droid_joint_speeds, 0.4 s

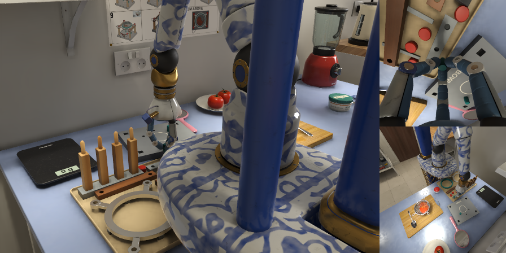R joints 14 37 7 127 -14 17 13, 415 -46 62, 0 0 -100, 99 -13 0, 10, tips 0 -13 146, 11 6 146, -12 7 147. Torso joints 567. Base. Camera -299 485 526, 69 -60 -42, -65 -76 1

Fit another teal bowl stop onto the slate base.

[0.28, 0.34, 0.19, -0.95, -0.04, 0.65, -0.20, 1.00, 0.000, 0.000, 0.000, 0.000, 0.000, 0.000, 0.000, 0.000, 0.000, -0.004, 0.000, 0.000, 0.000]
